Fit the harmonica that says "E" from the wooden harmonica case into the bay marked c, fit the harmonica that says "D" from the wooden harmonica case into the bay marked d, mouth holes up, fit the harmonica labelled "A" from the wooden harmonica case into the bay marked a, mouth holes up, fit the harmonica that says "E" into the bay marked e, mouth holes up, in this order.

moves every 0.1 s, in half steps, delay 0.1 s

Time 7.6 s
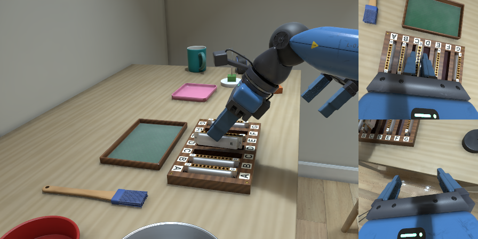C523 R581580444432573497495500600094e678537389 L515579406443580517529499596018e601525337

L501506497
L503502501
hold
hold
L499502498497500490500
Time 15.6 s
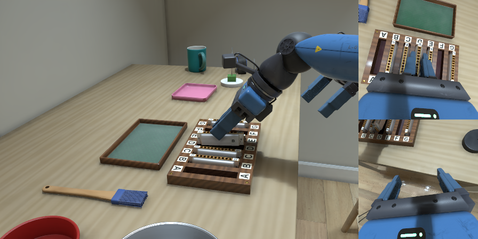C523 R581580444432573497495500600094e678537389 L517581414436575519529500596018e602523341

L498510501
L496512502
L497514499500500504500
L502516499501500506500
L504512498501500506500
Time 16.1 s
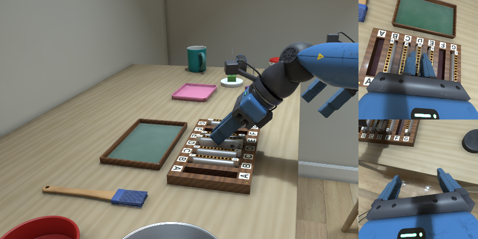C523 R581580444432573497495500600094e678537389 L517584414435573520529500596018e603524340

L504508498501500506500
L502506499
hold
hold
L500500500500500500510
L500500500500500500509
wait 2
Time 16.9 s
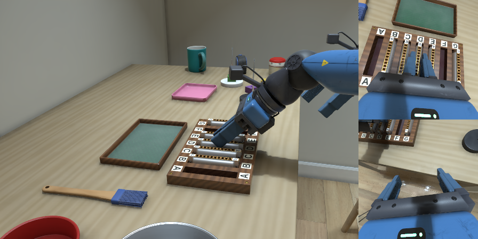C523 R581580444432573497495500600094e678537389 L517586414432570521529500596018e604524340

hold
hold
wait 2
L500492500
L500484500
L500474500
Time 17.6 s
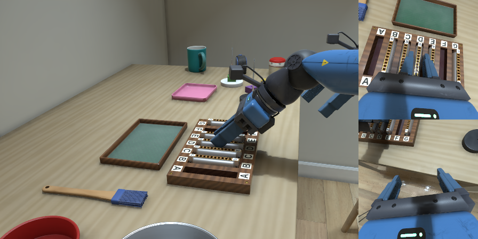C523 R581580444432573497495500600094e678537389 L517585414432570521529500596027e604525340

L502468504499500498500
L506474524498500492500
L512484543497500486500
L511496542495500487500
L507508530496500489500
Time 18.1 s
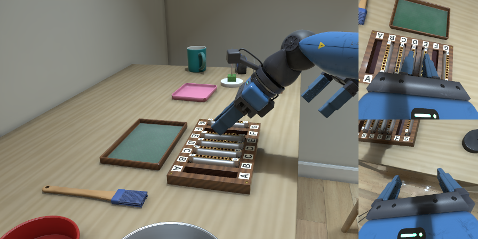C523 R581580444432573497495500600094e678537389 L519579419436574520529499596027e602522344

L504510516
L502506504
hold
hold
hold
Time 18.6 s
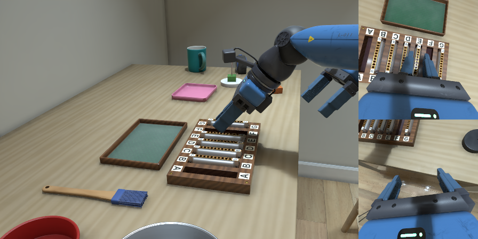C523 R581580444432573497495500600094e678537389 L520580423440578518529500596027e600518348

hold
L500508500
L500516500
L500520500
L500520500
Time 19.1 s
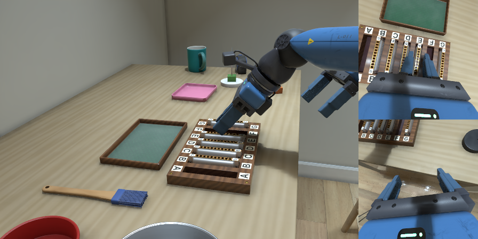C523 R581580444432573497495500600094e678537389 L520582423440578518529500596027e599517349

L500514500
L500508500
hold
hold
hold
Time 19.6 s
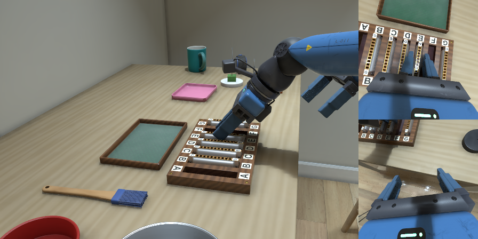C523 R581580444432573497495500600094e678537389 L519586423440578518529500596027e599516350

L502500499500500500474
hold
L500500500
hold
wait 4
L500494500
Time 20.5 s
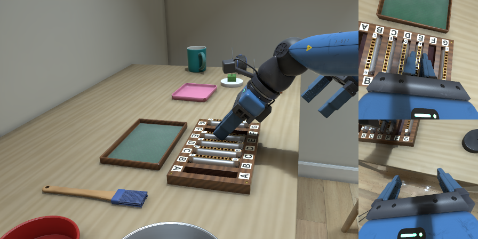C523 R581580444432573497495500600094e678537389 L520586423440578518529500596018e599516350

L500486500
L502474499
L500462496
L496452484
L490450465499500498500
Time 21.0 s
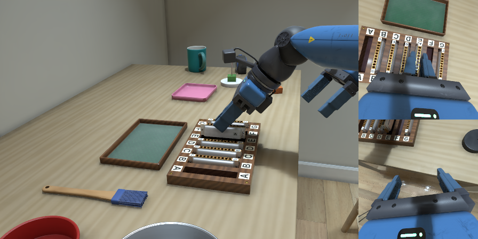C523 R581580444432573497495500600094e678537389 L519579422440578519529500596018e600518348

L481466435498500496500
L472486411498500496500
L468496399498500496500
L469502401
L473514412501500497500
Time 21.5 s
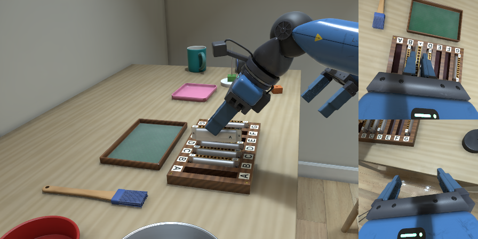C523 R581580444432573497495500600094e678537389 L513573401442580518529500596018e602526334

L479524429
L488528457499498498500
L495528482
L498518496
L499508498
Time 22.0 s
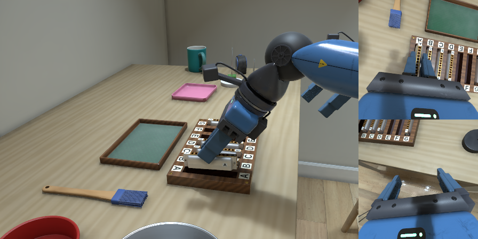C523 R581580444432573497495500600094e678537389 L509580388444581517529499596018e603530326

hold
hold
hold
L503502501
L501508502
L498512501
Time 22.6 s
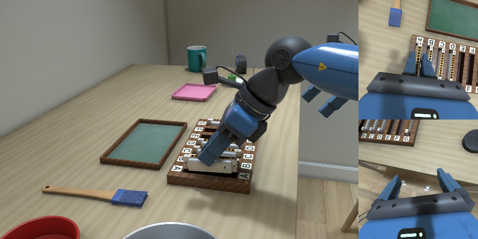C523 R581580444432573497495500600094e678537389 L509581388444581517529499596018e603530326

L497512499
L500514500500500504500
L502514499502500508500
L504514498501500506500
L504510498500500504500
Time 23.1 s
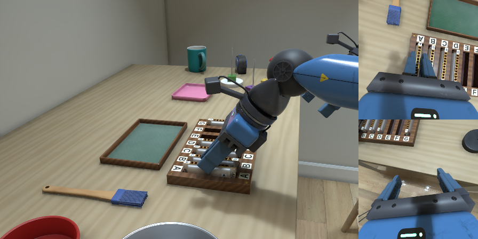C523 R581580444432573497495500600094e678537389 L509585387441579518529500596018e604530325

L503504501
hold
hold
L500500500500500500510
L500500500500500500509
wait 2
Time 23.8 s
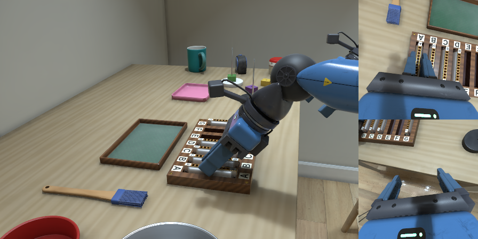C523 R581580444432573497495500600094e678537389 L509586387440578518529500596018e605531325

hold
hold
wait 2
L500492500
L500484500
L500474500
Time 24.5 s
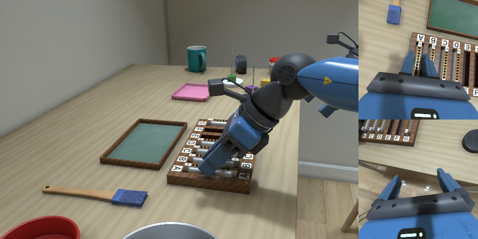C523 R581580444432573497495500600094e678537389 L509585387440578518529500596027e605531325

L500468504
L507470526
L514476551
L520488566
L521500568
